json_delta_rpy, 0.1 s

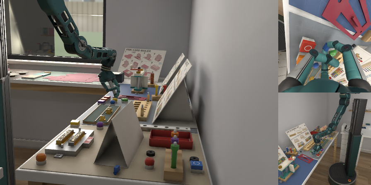R 467 271 31, 37 -21 -90, 77 -48 43, 26, tips 0 30 107, 15 9 153, -15 9 152. Base. Camera 113 -1259 372, 31 93 -20, 95 -30 4

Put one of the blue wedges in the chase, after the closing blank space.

{"arm": {"position": {"x": 1.3, "y": -15.7, "z": 11.2}, "rotation": {"roll": 0.8, "pitch": -1.0, "yaw": 2.1}, "grip": 0.08}}
